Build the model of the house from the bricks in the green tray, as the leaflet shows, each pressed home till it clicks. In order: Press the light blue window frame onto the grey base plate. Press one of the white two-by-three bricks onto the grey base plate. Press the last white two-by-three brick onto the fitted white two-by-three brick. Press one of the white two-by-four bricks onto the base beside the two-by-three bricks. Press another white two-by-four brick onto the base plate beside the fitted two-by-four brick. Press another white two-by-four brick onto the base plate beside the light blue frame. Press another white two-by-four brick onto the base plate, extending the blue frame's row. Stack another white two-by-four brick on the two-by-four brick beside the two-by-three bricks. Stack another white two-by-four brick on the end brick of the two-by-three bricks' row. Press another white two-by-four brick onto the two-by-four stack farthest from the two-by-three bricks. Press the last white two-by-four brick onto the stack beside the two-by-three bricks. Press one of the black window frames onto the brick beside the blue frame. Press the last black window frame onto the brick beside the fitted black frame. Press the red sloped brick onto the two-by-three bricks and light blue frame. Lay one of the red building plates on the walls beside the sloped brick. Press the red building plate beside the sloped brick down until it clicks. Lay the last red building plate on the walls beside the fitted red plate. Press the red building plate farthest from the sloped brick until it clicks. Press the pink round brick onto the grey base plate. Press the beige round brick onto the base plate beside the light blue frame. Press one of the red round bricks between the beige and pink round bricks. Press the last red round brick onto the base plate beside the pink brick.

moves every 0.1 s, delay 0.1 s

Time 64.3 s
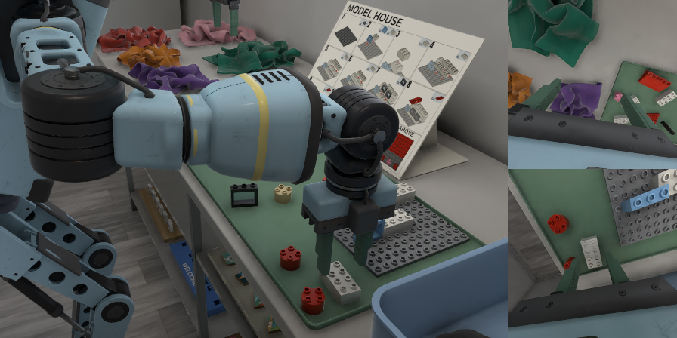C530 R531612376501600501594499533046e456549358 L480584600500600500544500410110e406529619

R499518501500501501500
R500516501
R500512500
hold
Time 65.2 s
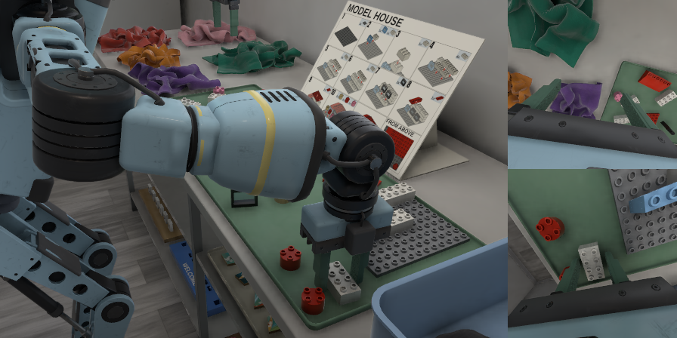C530 R531619376500600501595500532046e457549359 L480584600500600500544500410110e406529619

R500500500500500500460
R500500500500500500469
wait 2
R500499500
R500494500
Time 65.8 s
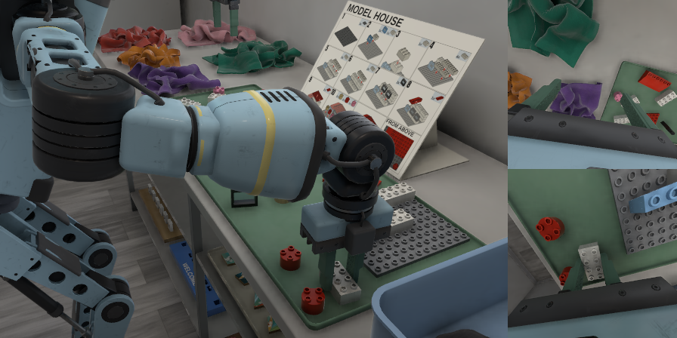C530 R531619376500600501595500532030e457549359 L480584600500600500544500410110e406529619

R501488500
R502478502500501499500
R505469505500505500500
R515470514500514500500
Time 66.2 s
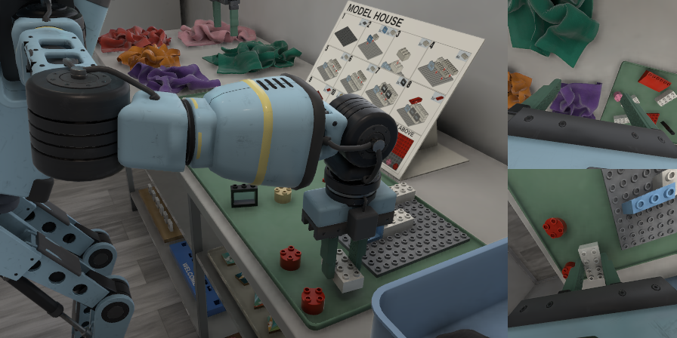C530 R532610377501600502596499529030e457549358 L480584600500600500544500410110e406529619

R526476524500524500500
R532485530500530500500 L501501501
R534493532500533500500
R535497533500534500500e537496527
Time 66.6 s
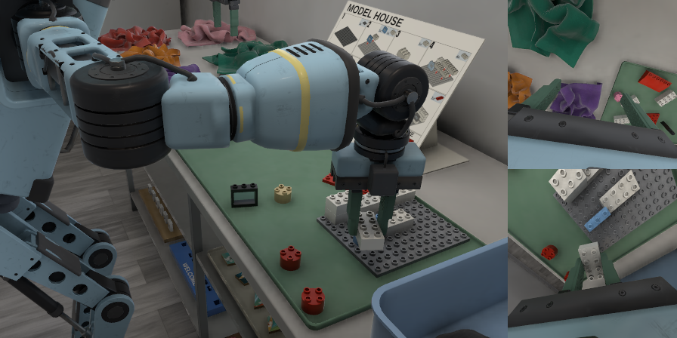C530 R544602389500600502599500488030e470549366 L480584600500600500544500410110e406530619

R535498534500534500500e537492530
R535498534500533499500
R534499532499533499500
R534500532500533500500
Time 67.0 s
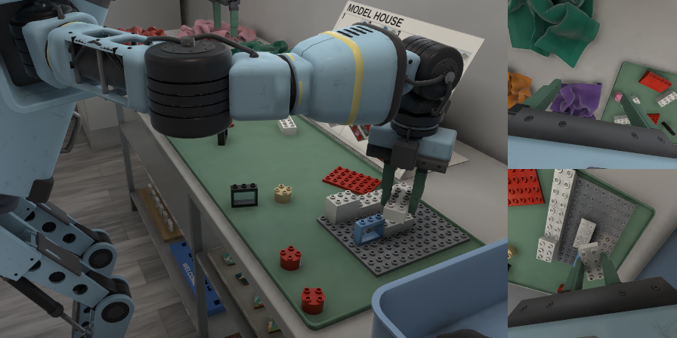C530 R560601403500600502581501441030e486546381 L480584600500600500544500410110e406530619

R533505531500532500500
R528512527499527499500
R522519521499522499500
R514521513500514499500
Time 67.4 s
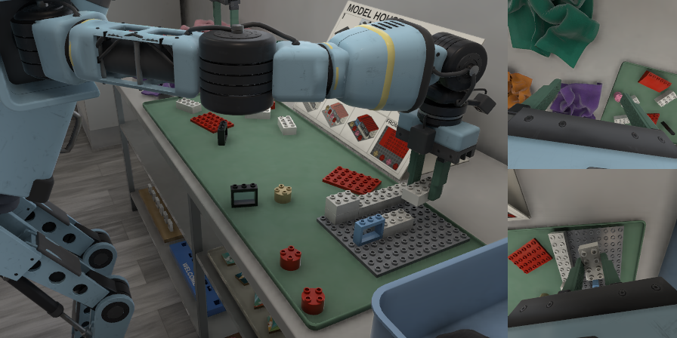C530 R572606415500600501550501413030e497548398 L480584600500600500544500410110e406530619

R508521507501507500500
R503515502500503500500
R501509501
R500504500
